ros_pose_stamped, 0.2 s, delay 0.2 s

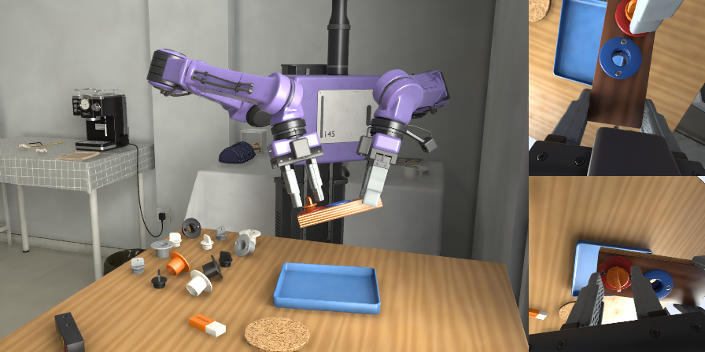R 518 -302 149, 30 17 -94, 4 98 19, 36. L 571 -197 153, 8 -30 -95, -89 41 -21, 63. Camera 1406 -712 406, -92 33 -21, 34 94 0
right_pose: {position: {x: 0.5177, y: -0.3022, z: 0.1489}, orientation: {x: 0.033, y: 0.984, z: 0.092, w: 0.147}}
right_gripper: {position: 0.0358}
left_pose: {position: {x: 0.5712, y: -0.1969, z: 0.1526}, orientation: {x: 0.520, y: -0.839, z: 0.152, w: 0.046}}
left_gripper: {position: 0.0635}

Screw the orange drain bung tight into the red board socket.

right_pose: {position: {x: 0.5172, y: -0.3027, z: 0.1485}, orientation: {x: 0.032, y: 0.984, z: 0.092, w: 0.147}}
right_gripper: {position: 0.0000}
left_pose: {position: {x: 0.5710, y: -0.1972, z: 0.1533}, orientation: {x: 0.520, y: -0.839, z: 0.152, w: 0.046}}
left_gripper: {position: 0.0534}
